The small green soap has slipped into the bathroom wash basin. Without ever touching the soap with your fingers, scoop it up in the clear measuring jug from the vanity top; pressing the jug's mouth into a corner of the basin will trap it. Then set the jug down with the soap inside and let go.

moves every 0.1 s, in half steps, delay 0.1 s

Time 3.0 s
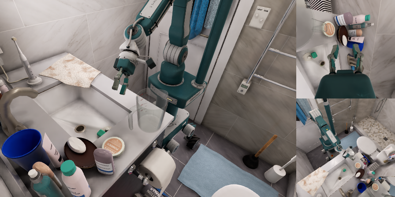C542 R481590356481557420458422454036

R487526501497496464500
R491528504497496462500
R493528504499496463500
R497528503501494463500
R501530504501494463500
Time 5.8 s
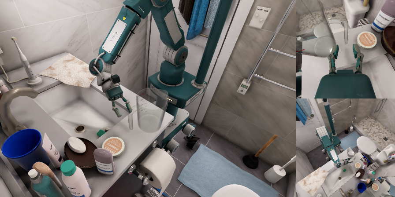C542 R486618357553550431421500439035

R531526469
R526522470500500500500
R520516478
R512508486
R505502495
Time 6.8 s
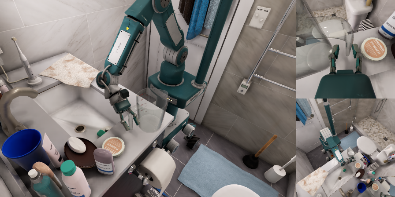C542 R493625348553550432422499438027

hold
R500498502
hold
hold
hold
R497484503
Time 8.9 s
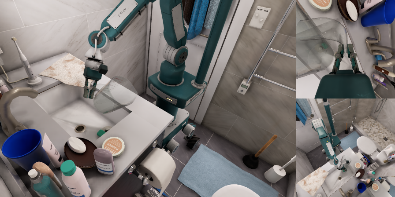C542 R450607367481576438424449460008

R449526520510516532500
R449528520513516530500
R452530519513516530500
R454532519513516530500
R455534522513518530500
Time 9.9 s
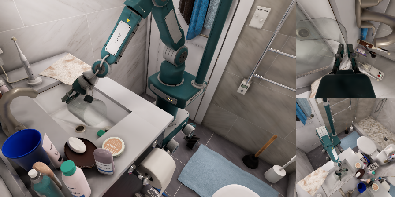C542 R423624376425558469452420465008

R464534518513518530500
R469532515511516528500
R481528512511512521500
R489520510509508515500
R494510507504504507500
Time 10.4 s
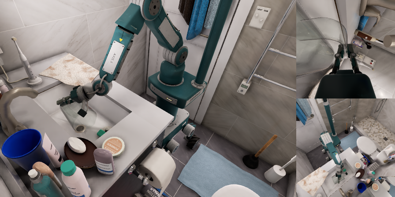C542 R414632379410540485468414461008

hold
hold
hold
R504504499502500500500
R507512496504502501500
R513522491504502499500
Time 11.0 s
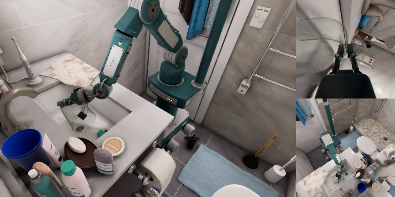C542 R414635379408538487470414460008

R516528487507502498500
R518528486
R520522485
R525514482
R526504478
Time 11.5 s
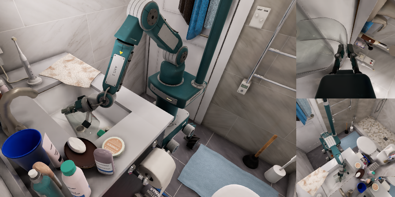C542 R419642375408539490469415457008

R526500478
R525498475
R525498475
R527498476
R524498477
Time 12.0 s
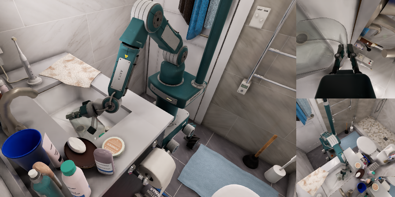C542 R426642368409540490468415457008

R522498479
R519498484
R513498489
R505498495
hold
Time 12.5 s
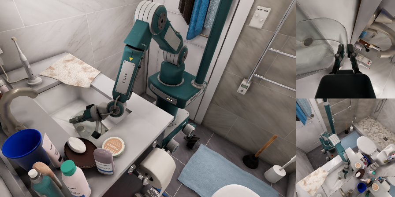C542 R431642363409540490468415457008

hold
R501498496501500504500
R500500492
R499506489505500495500
R500514494512502486500
R504520501518504480500
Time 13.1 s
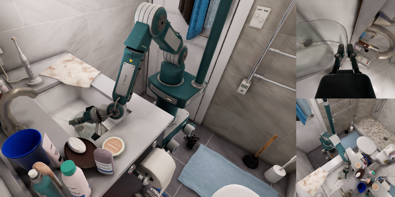C542 R430643361409540491468417455008

R511524507521504476500
R512520509518502480500
R508514508514502487500
R505506505510500494500
hold
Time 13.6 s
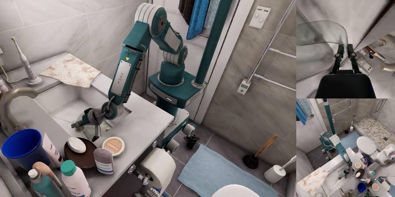C542 R432648362417556500453431445008

R501500504
hold
R499500504500500502500
R502500500497500505500
R505500497494500509500
R510500492490498506500
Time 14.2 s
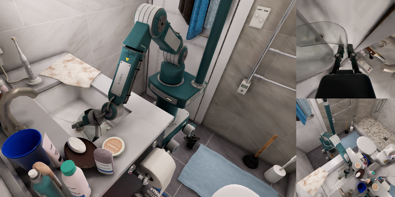C542 R433648361417556500454431444008

R511498488491494504500
R511498488491494502500
R508498492
R505498497496498501500
hold
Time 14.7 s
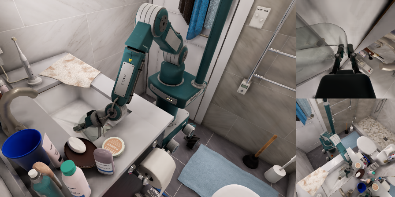C542 R435649359417555493456427447008

hold
R502496499495500503500
R503492495487500501500
R502486492481498493500
R497482497477494484500
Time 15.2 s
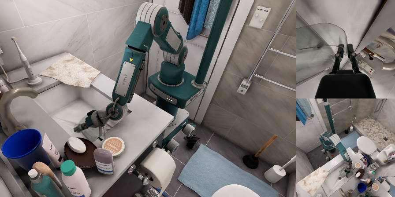C542 R436648357417555489456424452008

R488478507475496475500
R481472516476498471500
R479456524476496471500
R480444528476494471500
R486444531478492472500
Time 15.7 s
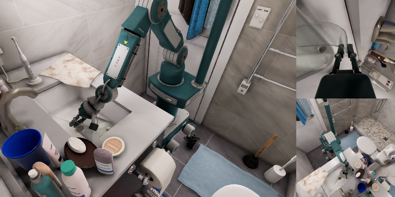C542 R432640360433568472440427467008

R492450531478490472500
R501454529476488473500
R508454527476488473500
R514454524476486473500
R524454521478486474500
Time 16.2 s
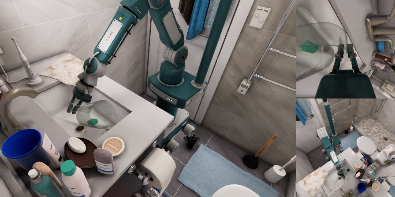C542 R431627367456575451425439474008

R534450511478486474500
R543446503480486472500
R551446494482484473500
R561450487483482471500
R571458479485482469500
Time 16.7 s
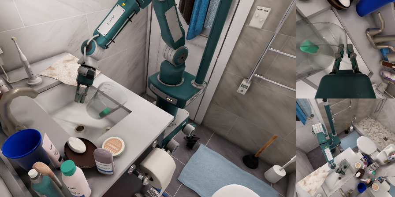C542 R442614368483572432415454473008

R579464475490482468500
R584478470491480469500
R589490465494480467500
R592506462496480466500
R593518460496480466500
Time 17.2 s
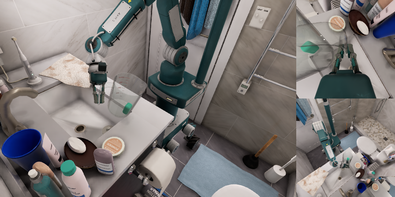C542 R465608360515566426411478461008

R593526458498480468500
R589530461499480471500
R572526469498484477500
R551518480498490483500
R527508490501496490500
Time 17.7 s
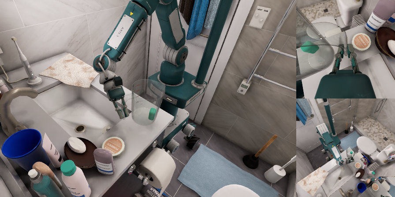C542 R487615350543557430415499447008

R509500498501498496500
hold
hold
R499504504500500498500
R499512504501500496500
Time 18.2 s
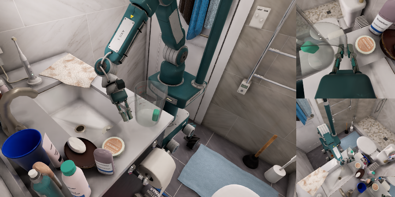C542 R489616349545556431416501446008

R500522502501500494500
R500526502
R498524501501500496500
R499522504
R499514504
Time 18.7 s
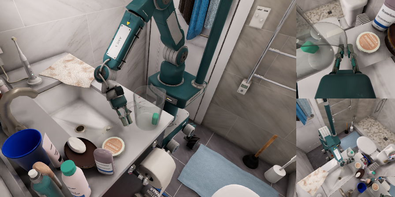C542 R488623349547555431416504446008

R500506502
R500500502
hold
hold
R501500502500500500527
hold
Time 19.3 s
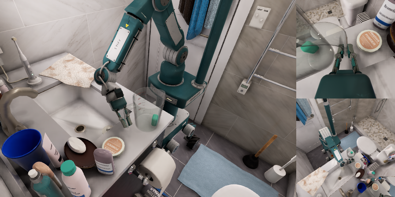C542 R488625349547555432416505446008

hold
hold
hold
hold
R499492506
R495488511
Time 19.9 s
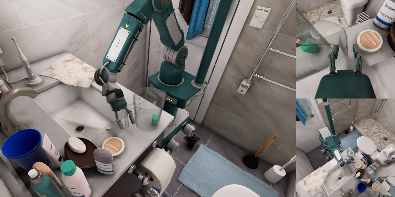C542 R489625349547556432416505446035

R489480520
R482472529
R476460539
R469452550
R469452548
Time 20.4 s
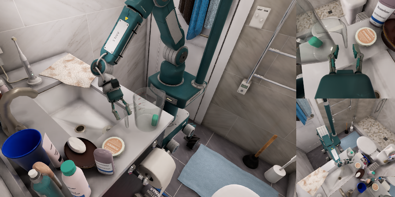C542 R484618357547555431416505446035

R478462538
R488476524
R495490511
hold
hold
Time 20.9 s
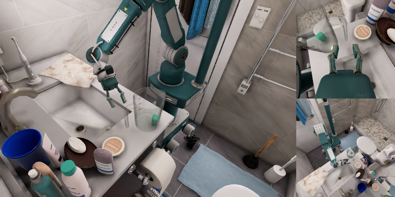C542 R479612363547555432416505446035

hold
hold
hold
hold
hold
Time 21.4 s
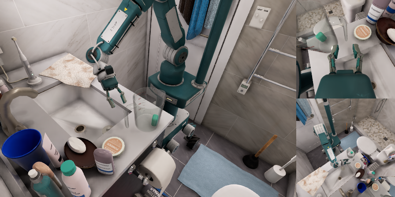C542 R479612363547555432416505446035

hold
hold
hold
hold
hold
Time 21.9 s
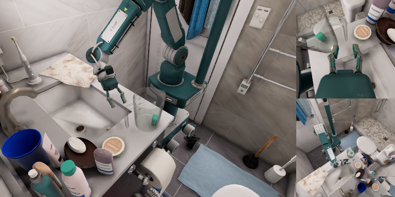C542 R479612363547555432416505446035

done
